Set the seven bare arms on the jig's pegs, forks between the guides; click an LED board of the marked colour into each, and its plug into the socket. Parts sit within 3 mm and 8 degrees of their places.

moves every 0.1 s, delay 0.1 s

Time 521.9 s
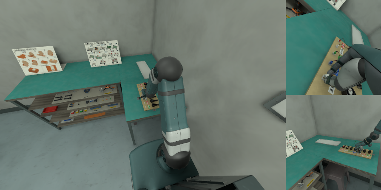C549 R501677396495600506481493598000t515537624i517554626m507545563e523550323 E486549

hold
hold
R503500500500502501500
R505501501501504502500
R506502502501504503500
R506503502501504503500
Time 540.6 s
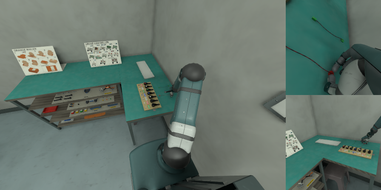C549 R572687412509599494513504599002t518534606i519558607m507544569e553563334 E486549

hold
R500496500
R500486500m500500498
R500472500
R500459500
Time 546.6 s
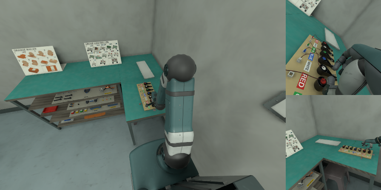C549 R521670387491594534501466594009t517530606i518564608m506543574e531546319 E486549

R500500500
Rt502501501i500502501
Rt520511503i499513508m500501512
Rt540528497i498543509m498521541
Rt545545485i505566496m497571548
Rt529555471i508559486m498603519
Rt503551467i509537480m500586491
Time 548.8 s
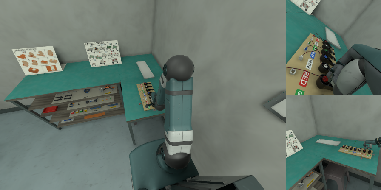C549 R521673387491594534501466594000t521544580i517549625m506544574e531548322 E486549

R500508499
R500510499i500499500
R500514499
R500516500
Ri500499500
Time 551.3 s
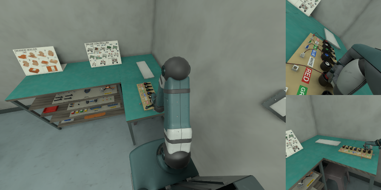C549 R521676388490592537501463593000t521544580i517550625m506544574e530552327 E486549

Ri500497499
hold
hold
R501523500i501496499
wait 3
R500522499i500496498
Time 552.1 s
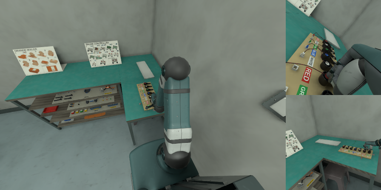C549 R521676388491592537501463593000t521544580i517549625m506544574e531552327 E486549

hold
R500521500
R500512500
R500502501495500499500i501496498
R498490502491499498500
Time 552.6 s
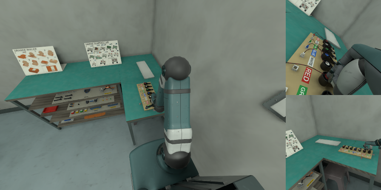C549 R521675387491593535501465594000t521544580i517547624m506544574e531550324 E486549

R496479502486497496500
R495477502483495495500i500501500
R495485502482495495500i499503501
R496493502487497497500
Ri499504502
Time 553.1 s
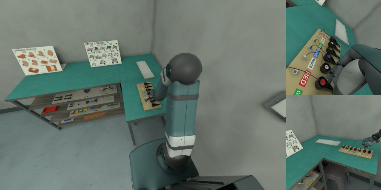C549 R519668387497600509493491599000t521544580i518545624m506544574e531541311 E486549

Ri500502501
Ri500502501
hold
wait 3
R500501499
hold
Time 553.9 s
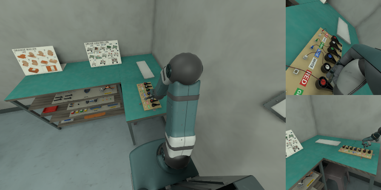C549 R519668387497600508493492599000t521544580i518547624m506544574e531541311 E486549

R500501500
hold
Rt500500502i499504501
Rt499498518i498518504
Rt497481538i497538504
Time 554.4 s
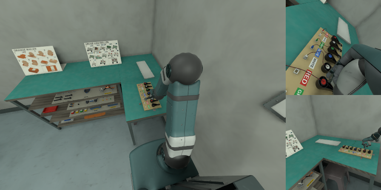C549 R519668387497600508493492599000t521544580i518548624m506544574e531541311 E486549

Rt495458541i498547501
Rt495448526i499543496
hold
Rt499480498
Rt500492498
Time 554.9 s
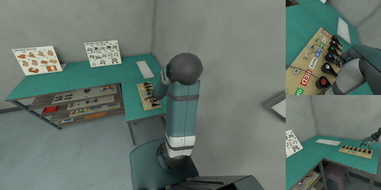C549 R519668387497600508493492599061t516495625i515601625m506544574e531541311 E486549

hold
Rt499500500i500498501
R492501498499498500500t500515501i501487501
R478502496498494500500t500513501
R461504492497490500500t500513499i500489496
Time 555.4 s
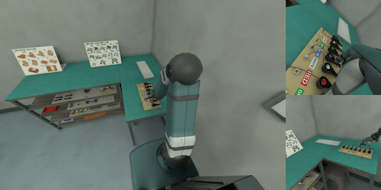C549 R518668386497600508492492599064t515492624i515599626m506544574e530541311 E486549

R447505488496487500500t500509494i500490488
R453512488497489500500t500512487i500488483
R472522493498494500500t501511484i501490486
R488521497t500510488i501490493
R496511499t501512493i501490498
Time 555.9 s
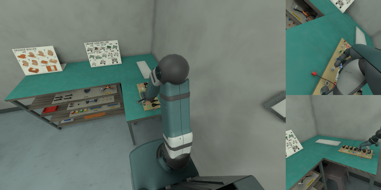C549 R499674382497600502475497597032t516513613i516578610m506544574e523544314 E486549

Ri502488500
R499500499t501511499i501493500
R499500500500500500500i501495500
Rt501505500i500497500
Rt500501500i500499500
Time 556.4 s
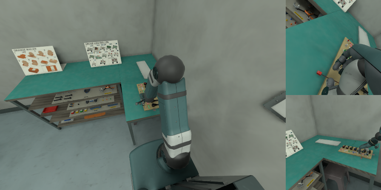C549 R497676381497600502475498597010t517529607i518564608m506544574e521546316 E486549

R500499500t500497499i501496499m500500498
Rt500501500i500499500m499500500
R500499500t500500499i500498499
Rt500503499i500497499m500500498
Rt500500499i500499500m500500501
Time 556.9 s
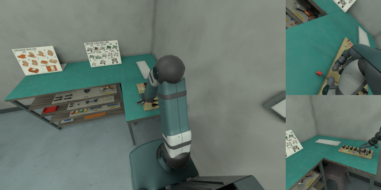C549 R497676381497600502475498597008t517529606i518562607m506544574e521545316 E486549

R499502500t501501501i500501501
R496509501500503503500t500502501m500500502
R493516503499507506500
R493520504499508507500t500501500
R494520503499506506500
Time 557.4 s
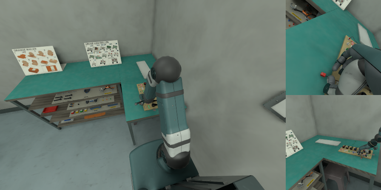C549 R495682382490599501482497598005t517532606i518562608m506544574e519550321 E486549

R496517501499504503500
R498512500
R500506500
R500501500501500500500
R500501500
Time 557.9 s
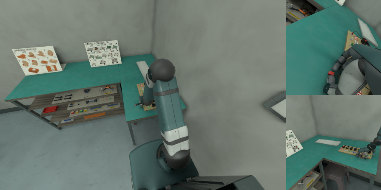C549 R494687382487599500486498599006t518532606i518562608m506544574e518553325 E486549

hold
Rt500504501i500495500
hold
Rt500504500i500495499
Rt500503500i501494500
hold
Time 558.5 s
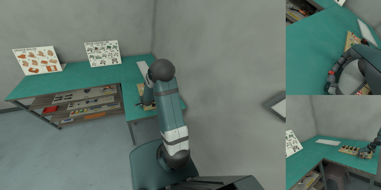C549 R494687382487599501486497599001t518535606i518558608m506544574e518553325 E486549

Rt500500501i500497500
Rt500499499i500499498m500500499
Rt500502498i500497497m500500497
Rt501503497i501496497
Rm500500497
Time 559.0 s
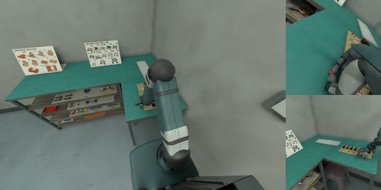C549 R494687382487599501486497599000t518536606i519555607m506544573e518553325 E486549

Rt501505498i501495498m500500497
Rm500500497
Rt500505499m500500497
R500499500m500500497
R500492500m500500497
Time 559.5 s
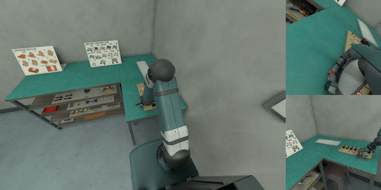C549 R494687382487599501486497599000t518536605i519554607m506544568e518553325 E486549

R501486501500499499500
R506485502502495495500m500500497
R512490503504489490500
R517495505505484485500
R521498506506481482500m500501498
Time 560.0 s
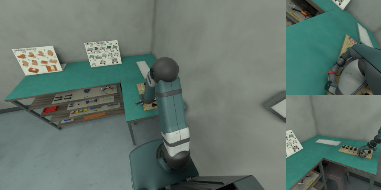C549 R496682383494600503478496597000t518536606i519554607m506544564e520550321 E486549

R522500506507480481500
R520501504506482483500
R514505502504488488500
R508508501502494494500
R503506501
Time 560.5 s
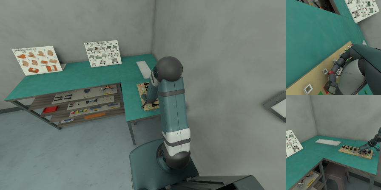C549 R507682386520597516448497585000t518536606i519554607m506545562e523550322 E486549

hold
R500500500500500500500t501504498i501496498
Rt500502499i500498499m500500501
Rt501502499m500500502
R499500500
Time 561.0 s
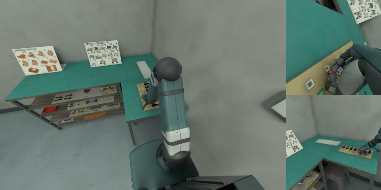C549 R508684386522596517446497584000t518536606i519554608m506545563e523551324 E486549

R498500499m500499502
R497500499499501501500m500499502
hold
R498500500499502502500
R498499500m500500501
